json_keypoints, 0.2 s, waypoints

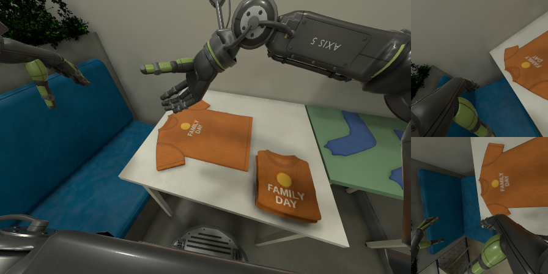R 375 167 329, -41 90 -16, 48 6 -88, 96, tips 15 -12 123, 21 106 124, 4 106 125, -13 107 122, -28 104 102. L 388 445 285, 0 0 -100, -100 0 0, 96, tips 15 12 123, 21 -106 124, 4 -106 125, -13 -107 122, -28 -104 102. Base. Head 9 49. Camera 98 14 492, 65 10 -75, 15 -99 0
{"right": {"points": [424.2, 59.2, 348.3, 347.5, 163.5, 379.8, 403.2, 170.6, 278.3], "thumb": [15.0, -12.0, 123.1], "index": [21.1, 105.7, 124.2], "middle": [3.9, 106.3, 125.3], "ring": [-12.5, 106.7, 121.6], "little": [-28.2, 104.4, 102.2]}, "left": {"points": [387.9, 445.7, 404.7, 329.7, 445.4, 284.8, 445.7, 445.4, 284.6], "thumb": [15.0, 12.0, 123.1], "index": [21.1, -105.6, 124.2], "middle": [4.0, -106.2, 125.3], "ring": [-12.6, -106.9, 121.5], "little": [-28.2, -104.4, 102.2]}, "base": [0.0, 0.0, 0.000], "head": [0.149, 0.851]}

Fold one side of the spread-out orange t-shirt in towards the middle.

{"right": {"points": [427.0, 65.9, 341.8, 396.5, 167.0, 423.0, 410.2, 194.5, 311.1], "thumb": [14.9, -12.0, 123.1], "ring": [-12.6, 106.7, 121.6]}, "left": {"points": [387.7, 445.6, 404.8, 329.5, 445.4, 284.9, 445.5, 445.4, 284.7]}, "base": [0.0, -0.3, 0.000], "head": [0.150, 0.851]}
